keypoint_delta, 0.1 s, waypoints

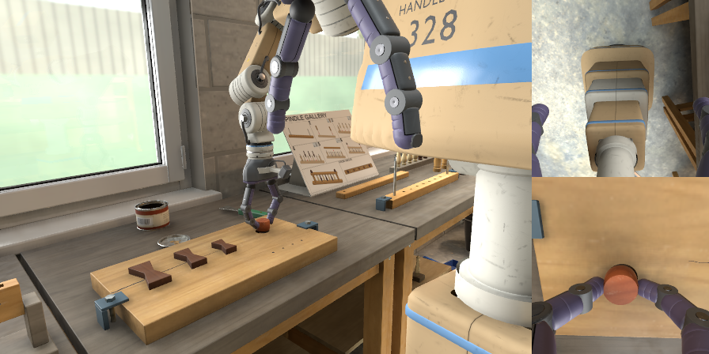R -18 281 806, 0 100 0, -74 0 -67, 25, tips 0 -21 145, 0 21 146. L 48 23 295, 0 100 0, -53 0 85, 126, tips 0 75 146, 0 -74 147. Base. Camera 338, -1 22 98, 100 4 0

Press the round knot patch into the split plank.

R498507500489499489510499508t500520492i500470486 L500500499500500501500500501 B500501500
